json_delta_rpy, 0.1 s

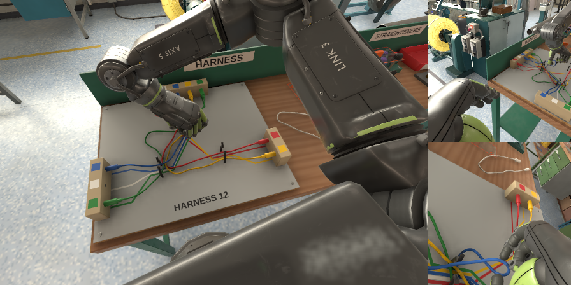R 407 -82 64, 0 1 -100, -46 -89 -1, 10, tips 17 29 106, 18 65 107, 6 44 74, -10 40 66, -21 39 59. L 395 457 257, -34 -51 -79, -77 64 -8, 96, tips 15 12 123, 21 -106 124, 4 -106 125, -13 -107 122, -28 -104 102. Base. Head -23 57. Camera 88 -24 486, 51 -22 -84, -39 -92 0

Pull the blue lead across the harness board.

{}
